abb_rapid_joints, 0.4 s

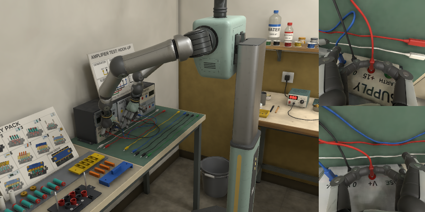R joints 74 0 -119 54 -48 -9 58, 623 -12 38, 25 3 -97, -1 100 3, 5, tips 0 -13 128, 23 77 145, 0 10 130, -23 77 146. L joints 75 30 -121 66 -29 7 37, 635 200 38, 21 -28 -94, 11 96 -27, 5, tips 0 12 128, 23 -78 145, 0 -11 131, -23 -78 145. Torso joints 930. Base. Camera -407 1434 815, 46 -81 -36, -88 -48 -3
T_ROB_R: MoveAbsJ [73.5,0.5,-118.6,54.4,-48.4,-9.4,58.1], vmax, fine, tool0;
T_ROB_R: g_MoveTo 5.2;
T_ROB_R: Set_thumb [0.0,-13.1,128.4];
T_ROB_R: Set_index [23.0,77.2,145.0];
T_ROB_R: Set_middle [0.0,9.8,130.3];
T_ROB_R: Set_ring [-23.0,77.4,145.6];
T_ROB_L: MoveAbsJ [75.3,30.3,-121.1,65.8,-29.4,7.2,37.4], vmax, fine, tool0;
T_ROB_L: g_MoveTo 5.1;
T_ROB_L: Set_thumb [0.0,12.2,128.4];
T_ROB_L: Set_index [23.0,-78.4,144.6];
T_ROB_L: Set_middle [0.0,-10.6,130.7];
T_ROB_L: Set_ring [-23.0,-78.4,144.6];
Set_torso [930.3];
Set_base [0.0,0.0,0.0];

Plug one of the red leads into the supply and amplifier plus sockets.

T_ROB_R: MoveAbsJ [73.6,0.5,-118.6,54.1,-48.4,-9.1,57.8], vmax, fine, tool0;
T_ROB_R: g_MoveTo 7.2;
T_ROB_R: Set_thumb [0.0,-14.1,128.4];
T_ROB_R: Set_index [23.0,77.3,144.9];
T_ROB_R: Set_middle [0.0,10.3,130.9];
T_ROB_R: Set_ring [-23.0,77.3,145.7];
T_ROB_L: MoveAbsJ [75.3,29.9,-121.0,65.2,-29.5,7.6,37.3], vmax, fine, tool0;
T_ROB_L: g_MoveTo 7.1;
T_ROB_L: Set_thumb [0.0,13.2,128.4];
T_ROB_L: Set_index [23.0,-78.0,144.8];
T_ROB_L: Set_middle [0.0,-11.1,131.4];
T_ROB_L: Set_ring [-23.0,-78.0,144.8];
